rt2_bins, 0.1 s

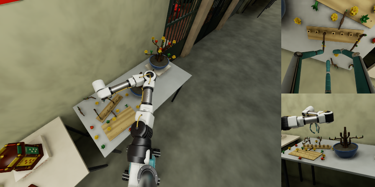R 435 -528 194, 23 -21 -95, 77 64 4, 39, tips 0 -26 200, 23 13 199, -23 13 199. Base. Head -83 58. Camera 31 -80 1054, 6 -52 -85, -99 -12 0

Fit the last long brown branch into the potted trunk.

0 140 137 119 127 128 129 198 128 128 128 128 128 128 128 128 128 128 128 128 128 128
